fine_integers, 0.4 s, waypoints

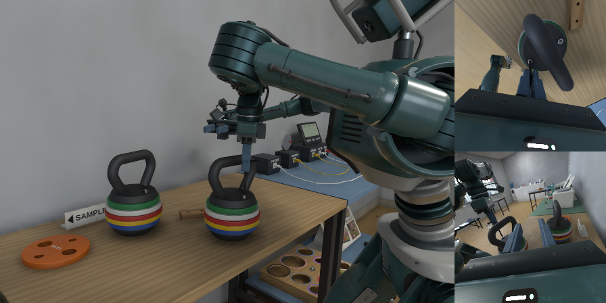R 476 -326 264, 25 97 -1, 97 -25 0, 34. L 349 -90 205, 2 -3 -100, 0 -100 3, 6. Base. Camera 304 751 412, 11 -97 -20, -99 -12 3
47625,-32616,26376,-13994,-10878,-13886,3401,34866,-8993,20526,31141,59,308,568,0,0,0

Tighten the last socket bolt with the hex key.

47635,-32615,26409,-13995,-10879,-13888,3401,34869,-8907,20568,27331,14743,50,0,0,-3,0
